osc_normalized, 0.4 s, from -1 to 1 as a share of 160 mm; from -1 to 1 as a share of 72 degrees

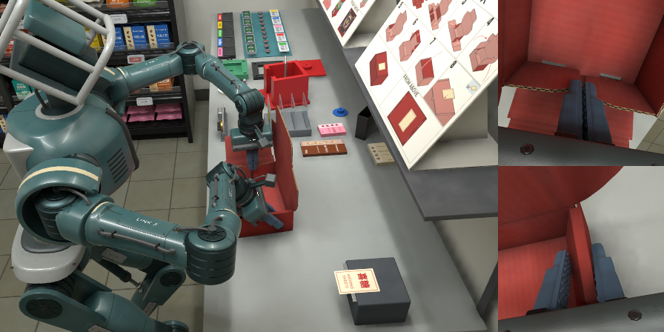R 489 -95 38, 62 2 -79, 1 -100 -2, 23. L 460 105 65, 0 0 -100, -100 0 0, 2. Base. Camera 324 -922 889, 9 78 -62, 99 -15 -4

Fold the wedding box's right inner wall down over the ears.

[0.000, -0.033, 0.031, 0.000, 0.000, 0.000, 1.00, 0.000, 0.000, 0.000, 0.000, 0.000, 0.000, 0.86, 0.000, 0.000, 0.000]
